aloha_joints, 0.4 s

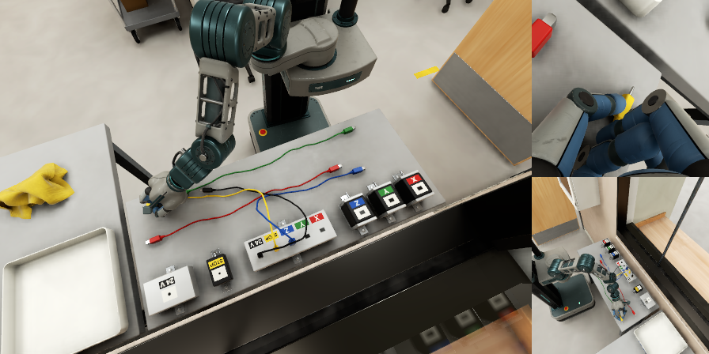R joints 79 -46 52 95 37 4 136, 397 -610 19, -2 -71 -70, -100 3 0, 7, tips 0 -5 156, -17 0 122, 0 21 159, 23 0 94. Torso joints 517. Base. Camera 691 -316 717, -38 7 -92, 27 96 -4
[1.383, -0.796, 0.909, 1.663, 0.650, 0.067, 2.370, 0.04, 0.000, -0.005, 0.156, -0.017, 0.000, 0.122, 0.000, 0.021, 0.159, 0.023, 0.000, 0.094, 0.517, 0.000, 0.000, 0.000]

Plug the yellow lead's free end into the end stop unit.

[1.384, -0.797, 0.866, 1.679, 0.650, 0.089, 2.353, 0.00, 0.000, 0.009, 0.148, -0.025, 0.000, 0.108, 0.000, -0.002, 0.147, 0.023, 0.000, 0.098, 0.517, 0.000, 0.000, 0.000]
